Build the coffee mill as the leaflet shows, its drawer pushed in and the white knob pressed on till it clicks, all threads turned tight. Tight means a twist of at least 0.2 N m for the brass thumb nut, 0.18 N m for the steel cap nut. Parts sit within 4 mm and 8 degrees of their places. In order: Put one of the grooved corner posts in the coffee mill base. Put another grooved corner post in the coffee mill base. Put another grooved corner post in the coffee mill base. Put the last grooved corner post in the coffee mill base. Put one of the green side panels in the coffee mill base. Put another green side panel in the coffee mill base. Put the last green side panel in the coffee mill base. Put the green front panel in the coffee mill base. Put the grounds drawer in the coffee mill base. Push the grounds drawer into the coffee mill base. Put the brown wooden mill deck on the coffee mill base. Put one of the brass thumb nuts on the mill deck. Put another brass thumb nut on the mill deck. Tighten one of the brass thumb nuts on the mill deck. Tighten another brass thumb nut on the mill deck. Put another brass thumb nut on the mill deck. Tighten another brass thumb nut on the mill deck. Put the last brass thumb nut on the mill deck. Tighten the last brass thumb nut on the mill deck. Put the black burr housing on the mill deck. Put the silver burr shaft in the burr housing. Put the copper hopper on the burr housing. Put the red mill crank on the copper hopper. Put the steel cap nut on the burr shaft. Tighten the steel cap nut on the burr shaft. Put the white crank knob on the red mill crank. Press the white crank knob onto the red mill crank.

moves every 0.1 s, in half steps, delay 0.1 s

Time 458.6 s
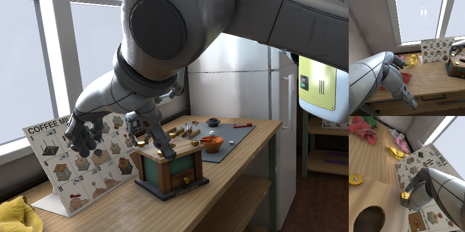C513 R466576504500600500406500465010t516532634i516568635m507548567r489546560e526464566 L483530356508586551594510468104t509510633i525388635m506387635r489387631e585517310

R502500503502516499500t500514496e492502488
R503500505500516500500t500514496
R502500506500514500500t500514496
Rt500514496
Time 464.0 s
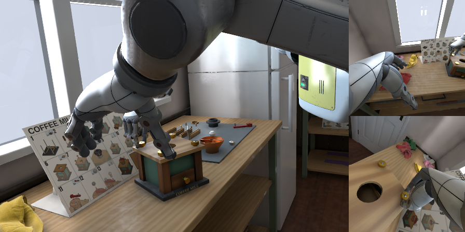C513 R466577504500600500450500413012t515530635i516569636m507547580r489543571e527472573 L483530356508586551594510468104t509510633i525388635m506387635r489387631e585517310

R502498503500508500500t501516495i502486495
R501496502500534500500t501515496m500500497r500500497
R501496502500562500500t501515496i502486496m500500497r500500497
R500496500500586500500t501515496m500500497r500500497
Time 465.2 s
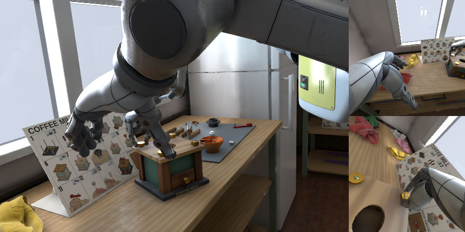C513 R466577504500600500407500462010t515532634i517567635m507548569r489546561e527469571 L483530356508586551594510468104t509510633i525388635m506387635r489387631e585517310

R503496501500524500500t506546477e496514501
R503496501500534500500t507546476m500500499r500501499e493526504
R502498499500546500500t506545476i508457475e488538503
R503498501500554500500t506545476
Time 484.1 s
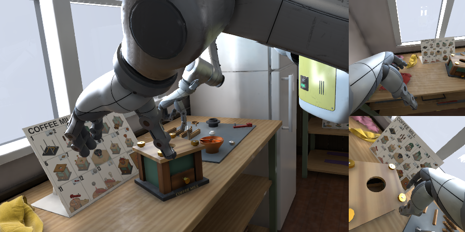C513 R494570523500600501401500511038t513514634i516588635m507547580r489543571e545474593 L483530356508586551594510468104t509510633i525388635m506387635r489387631e585517310

R509476518499440498500e569496545
R519472533499442498500e584498550
R537466562497448499500e613498554
R549464585498454501500e635502554
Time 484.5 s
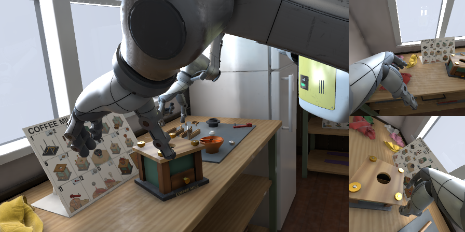C513 R496565526501600501405501468038t513514634i516588635m507547580r489543571e560472602 L483530356508586551594510468104t509510633i525388635m506387635r489387631e585517310

R554462596498460501500e637504543
R556462598499464498500
R554464596499466498500
R555466593499466498500
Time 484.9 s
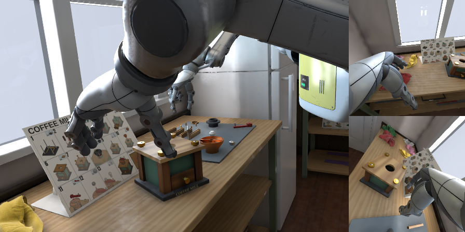C513 R506557546499600501420500440038t513514634i516588635m507547580r489543571e590472612 L483530356508586551594510468104t509510633i525388635m506387635r489387631e585517310

R557464592501464497500
R558464591501462497500e577534504
R558464591501462497500e563536501
R555464586501464497500e548530499
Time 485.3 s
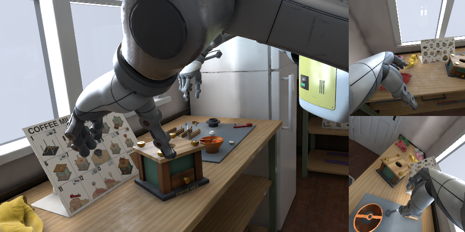C513 R517550566499600500438499421038t513514634i516588635m507547580r489543571e612479614 L483530356508586551594510468104t509510633i525388635m506387635r489387631e585517310

R545470571499472496500e526520499
R532478551499480496500
R517490525501488497500
R507496507
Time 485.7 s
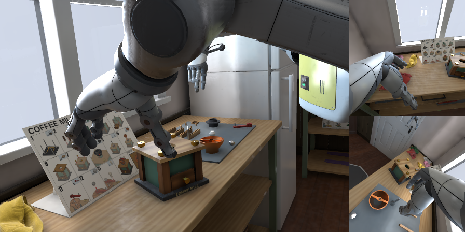C513 R527544581498600500456499410038t513514634i516588635m507547580r489543571e621485614 L483530356508586551594510468104t509510633i525388635m506387635r489387631e585517311

R503498501
hold
hold
hold
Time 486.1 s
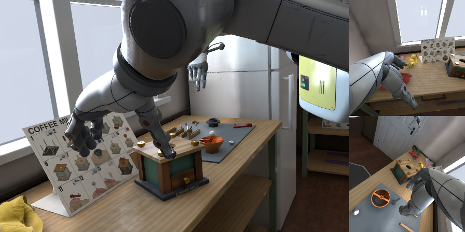C513 R527544582499600500458500409038t513514634i516588635m507547580r489543571e621485614 L483530356508586551594510468104t509510633i525388635m506387635r489387631e585517311

hold
R504500499
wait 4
R502498503503500501500
R501500509507500500500
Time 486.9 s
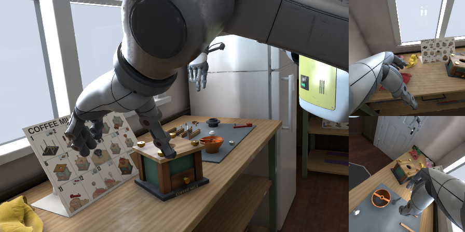C513 R528544582500600500458500409038t513514634i516588635m507547580r489543571e621485614 L483530356508586550594510468104t509510633i525388635m506387635r489387631e585517311

R500502514512500499500
R498502518516500499500
R497502524521500498500e487480499
R496502529524500501500e489476498
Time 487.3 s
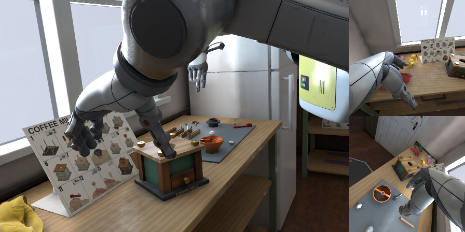C513 R527544585500600508458507410038t513514634i516588635m507547580r489543571e621484614 L483530356508586550594510468104t509510633i525388635m506387635r489387631e585517311

R493500533527498501500e484480498
R490498536532498501500e484476498
R487496538536498503500e482476498
R483492536538496503500e477478498
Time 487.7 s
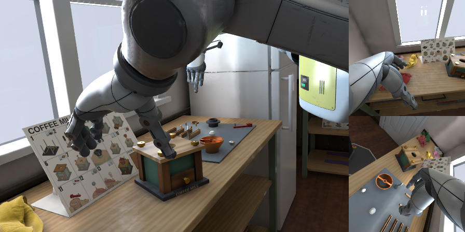C513 R525545593500596528458525413038t513514634i516588635m507547580r489543571e618479613 L483530356508586550594510468104t509510633i525388635m506387635r489387631e585517311

R478488536541494504500e474476498
R472484533542492506500e470480498
R466482528543490510500e467482498
R458478521542488513500e466486499
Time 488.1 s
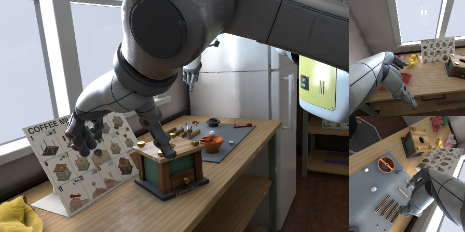C513 R520542602496584554461548422038t513514634i516588635m507547580r489543571e613474613 L483530356508586550594510468104t509510633i525388635m506387635r489387631e585517311

R455476511543486514500e461490499
R450474500544484519500e460496501
R445474489540482524500e460500501
R438474476535478527500
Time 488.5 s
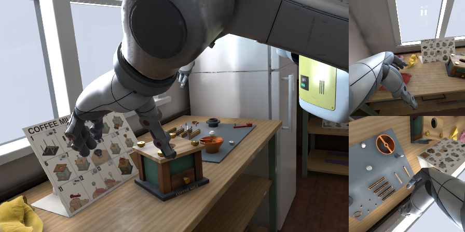C513 R509536606482562576461567436038t513514634i516588635m507547580r489543571e606472612 L483530356508586550594510468104t509510633i525388635m506387635r489387631e585517310

R433478465528472532500
R422486456520460537500
R425498456508450538500
R439508466498444530500
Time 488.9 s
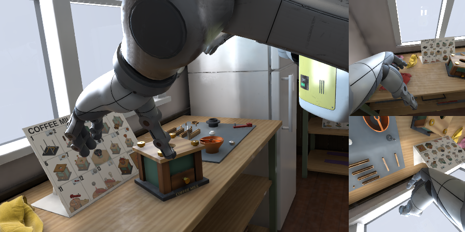C513 R492531599454538580458570442038t513514634i516588635m507547580r489543571e599474613 L483530356508586551594510468104t509510633i525388635m506387635r489387631e585517310

R460516476494444521500
R479518483494444516500
R493518483494444513500
R509520482496442508500e523486494
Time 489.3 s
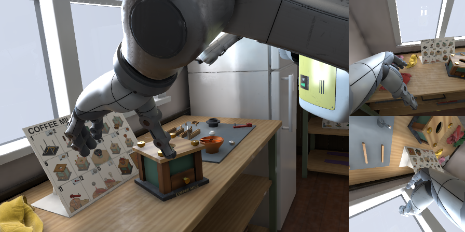C513 R481533591421529554473562427038t513514634i516588635m507547580r489543571e602474613 L483530356508586551594510468104t509510633i525388635m506387635r489387631e585517310

R526520481497440507500
R541518475499436506500
R554510469503434505500
R568508462511428502500
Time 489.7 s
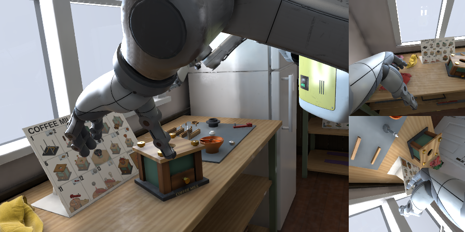C513 R484537585404525515503560420038t513514634i516588635m507547580r489543571e607470612 L483530356508586551594510468104t509510633i525388635m506387635r489387631e585517310

R584508456522420500500e512484492
R596514460533416495500
R599522475541420489500
R598530495545428484500
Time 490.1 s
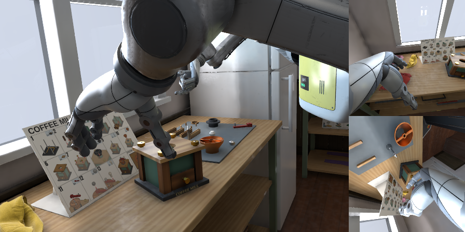C513 R501540573410527466543571444038t513514634i516588635m507547580r489543571e611466610 L483530356508586551594510468104t509510633i525388635m506387635r489387631e585517310

R594532514547434481500
R589532537549440477500
R584530557550448474500e490482492
R578524570549454472500e489482491
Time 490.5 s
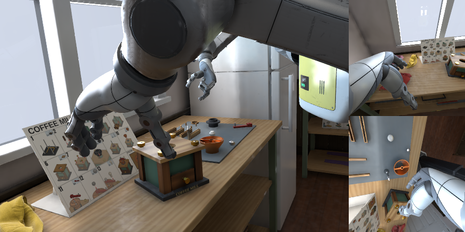C513 R522548575439554442567574498037t513514634i516588635m507547580r489543571e612461607 L483530356508586551594510468104t509510633i525388635m506387635r489387631e585517310

R571514580550460471500e490484492
R562504589550468471500
R554494591549474472500
R548488590545478474500
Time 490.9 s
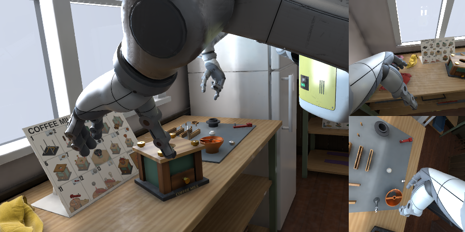C513 R538553592469583453574552543037t513514634i516588635m507547580r489543571e610457605 L483530356508586550594510468104t509510633i525388635m506387635r489387631e585517311

R541480586542482477500
R532474577539486479500
R527470569535488481500
R523470559532492483500
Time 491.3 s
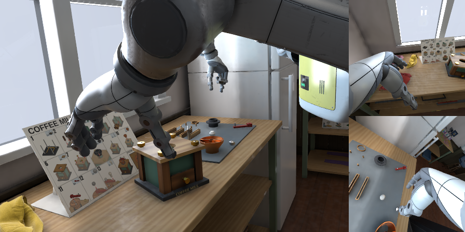C513 R547551611489597478573523565037t513514634i516588635m507547580r489543571e609454604 L483530356508586550594510468104t509510633i525388635m506387635r489387631e585517311

R519474550527494487500
R514476539522496490500
R510480529516496492500
R508486519509498496500
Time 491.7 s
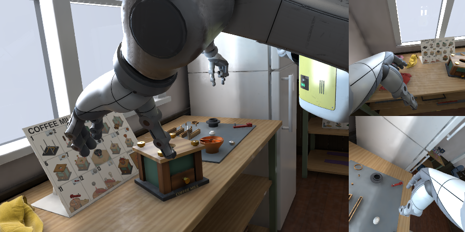C513 R551545623499600497570503571037t513514634i516588635m507547580r489543571e608452603 L483530356508586550594510468104t509510633i525388635m506387635r489387631e585517310

R506494508
R504498502502500499500
hold
R502498499
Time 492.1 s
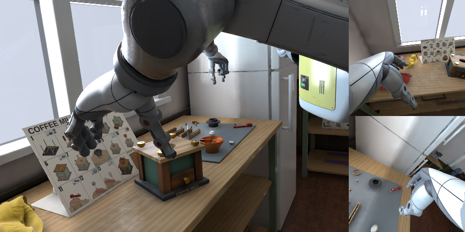C513 R552544626502600501570498572037t513514634i516588635m507547580r489543571e608452602 L483530356508586551594510468104t509510633i525388635m506387635r489387631e585517310

hold
R500508507
R499524520
R497542538501500502500
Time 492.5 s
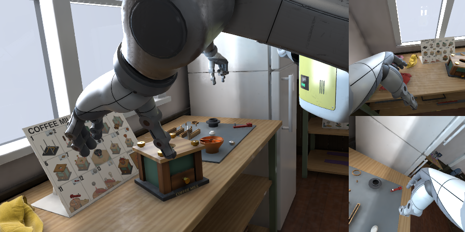C513 R551545627502600501570498572037t513514634i516588635m507547580r489543571e608453603 L483530356508586551594510468104t509510633i525388635m506387635r489387631e585517310

R496560555
R497570564
R497574567
R495576568
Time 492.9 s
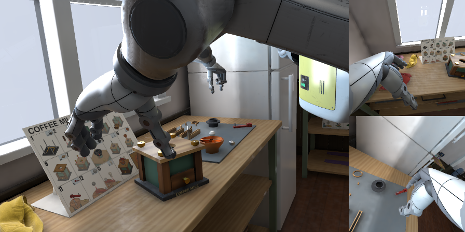C513 R550558639502600501570498572037t513514634i516588635m507547580r489543571e604461608 L483530356508586551594510468104t509510633i525388635m506387635r489387631e585517310

R497576567
R497576567
R497574567
R495574568
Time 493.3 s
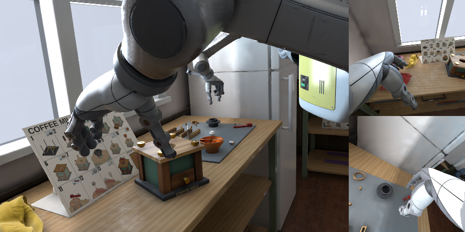C513 R549575653502600501570498572037t513514634i516588635m507547580r489543571e601476614 L483530356508586551594510468104t509510633i525388635m506387635r489387631e585517310

R497572567
R496564558
R497550545
R499532527503500501500
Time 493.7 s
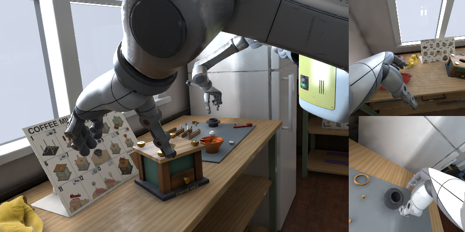C513 R547590667502600501570498572037t513514634i516588635m507547580r489543571e597493617 L483530357508586550594510468104t509510633i525388635m506387635r489387631e585517310

R501512512
hold
hold
hold
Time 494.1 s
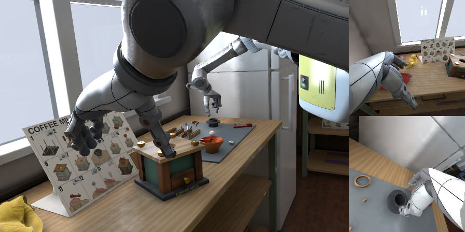C513 R547593669502600502570498572037t513514634i516588635m507547580r489543571e595498617 L483530356508586550594510468104t509510633i525388635m506387635r489387631e585517310

hold
hold
R501496497
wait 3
R502508499
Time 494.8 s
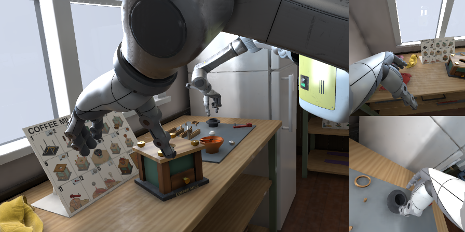C513 R547593669501600502570498572037t513514634i516588635m507547580r489543571e595498617 L483530356508586550594510468104t509510633i525388635m506387635r489387631e585517310

R502518499
R502528499
R501534497
R502532496
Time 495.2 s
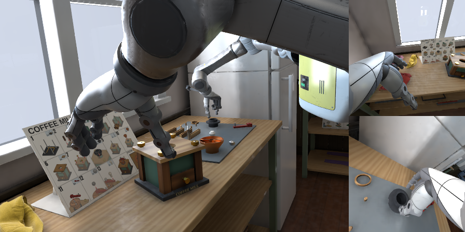C513 R547596669501600502570498572037t513514634i516588635m507547580r489543571e595501618 L483530356508586550594510468104t509510633i525388635m506387635r489387631e585517310

R503522498500500500500
R503512498
hold
hold
